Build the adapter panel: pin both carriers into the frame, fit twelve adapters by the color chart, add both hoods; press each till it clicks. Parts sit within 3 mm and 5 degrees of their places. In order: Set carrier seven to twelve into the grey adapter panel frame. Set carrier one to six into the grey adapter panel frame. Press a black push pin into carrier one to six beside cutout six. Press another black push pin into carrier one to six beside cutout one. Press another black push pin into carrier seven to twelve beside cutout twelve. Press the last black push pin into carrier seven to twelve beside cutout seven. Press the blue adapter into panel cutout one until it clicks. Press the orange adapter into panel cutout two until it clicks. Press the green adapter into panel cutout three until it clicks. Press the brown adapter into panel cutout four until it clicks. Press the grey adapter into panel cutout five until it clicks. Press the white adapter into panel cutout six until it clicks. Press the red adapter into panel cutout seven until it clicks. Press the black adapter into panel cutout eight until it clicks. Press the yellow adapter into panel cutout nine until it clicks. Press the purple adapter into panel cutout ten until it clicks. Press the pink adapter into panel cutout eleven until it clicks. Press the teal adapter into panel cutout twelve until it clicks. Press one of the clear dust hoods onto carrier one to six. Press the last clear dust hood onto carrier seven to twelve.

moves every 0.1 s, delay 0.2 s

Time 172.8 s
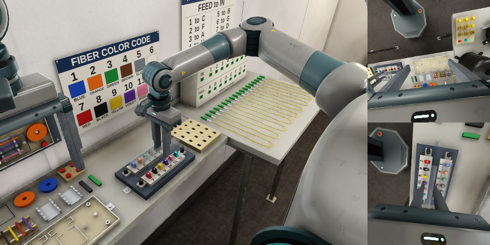C534 R484639409500600500423500564028e555555451 L444579320500600500435500424128e423525239

hold
hold
hold
R501502500
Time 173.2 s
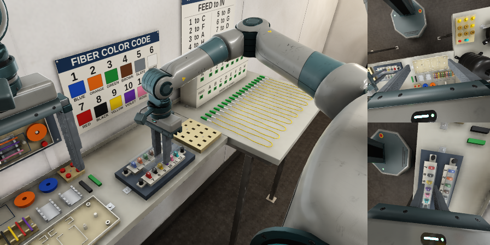C534 R484641406500600500423500564028e555555450 L444579320500600500435500424128e423525239

R501505499
R501511499
R501515500
R501521500
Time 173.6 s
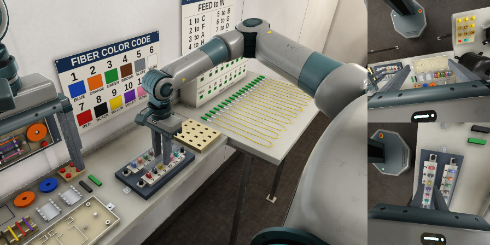C534 R484642406500600500423500564028e555556451 L444579320500600500435500424128e423525239

R501523500e494512499
R501520499
R501519500
R501512500
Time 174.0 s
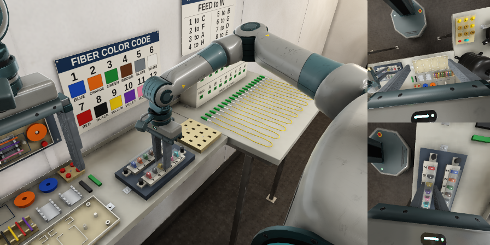C534 R484647406500600500423500564028e553558450 L444579320500600500435500424128e423524239

R501504500
R501501500
R501498500
hold
